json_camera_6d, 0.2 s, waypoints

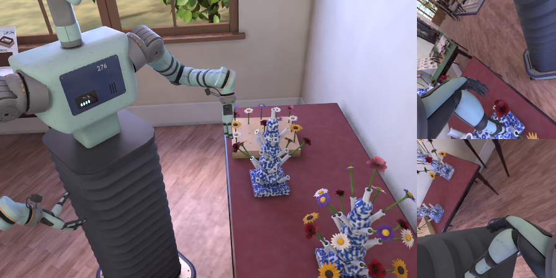R -421 216 1051, 43 -37 82, 43 89 18, 81, tips 13 -10 103, 18 89 104, 3 90 105. L 83 -40 1309, 19 57 80, 0 -81 58, 65, tips 12 0 105, 20 -78 105, 6 -78 105. Base. Camera 1781, -6 -80 -60
{"right": {"position": [-0.421, 0.216, 1.051], "rotation": [0.797, -0.277, -0.536, 0.429, 0.885, 0.179], "gripper": 0.081, "thumb": [0.013, -0.010, 0.103], "index": [0.018, 0.089, 0.104], "middle": [0.003, 0.090, 0.105]}, "left": {"position": [0.083, -0.040, 1.309], "rotation": [-0.981, 0.112, 0.159, 0.001, -0.814, 0.581], "gripper": 0.065, "thumb": [0.012, 0.000, 0.105], "index": [0.020, -0.078, 0.105], "middle": [0.006, -0.078, 0.105]}, "base": [0.000, 0.000, 0.000]}

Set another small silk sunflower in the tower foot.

{"right": {"position": [-0.421, 0.218, 1.049], "rotation": [0.797, -0.276, -0.537, 0.429, 0.885, 0.181], "gripper": 0.081, "thumb": [0.013, -0.010, 0.103], "index": [0.018, 0.089, 0.104], "middle": [0.003, 0.090, 0.105]}, "left": {"position": [0.084, -0.042, 1.314], "rotation": [-0.982, 0.118, 0.147, -0.010, -0.811, 0.585], "gripper": 0.065, "thumb": [0.012, -0.001, 0.105], "index": [0.020, -0.078, 0.105], "middle": [0.005, -0.078, 0.105]}, "base": [0.000, 0.000, 0.000]}
